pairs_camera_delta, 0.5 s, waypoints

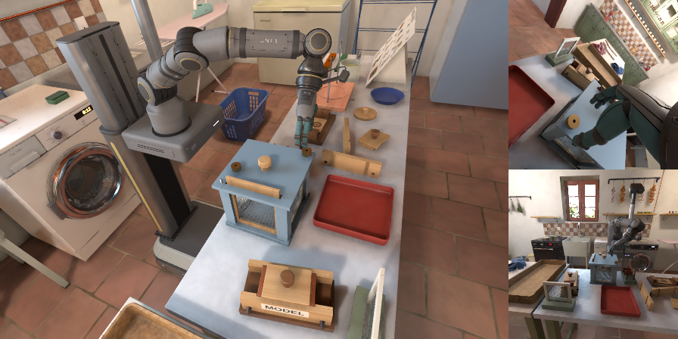R 135 -88 700, 10 74 67, -41 64 -65, 62, tips 13 2 104, 20 76 106, 6 76 105. Base. Camera 659, -10 -73 -67

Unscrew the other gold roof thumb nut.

position x=+6 y=+36 z=+29 rotation rx=+0.1 ry=+0.6 rz=+0.7 grip=-17 thumb thumb_x=+0 thumb_y=+9 thumb_z=+0 index index_x=+0 index_y=-7 index_z=+0 middle middle_x=+0 middle_y=-10 middle_z=+0 | base forward=+0 left=+0 turn_left=+0.0
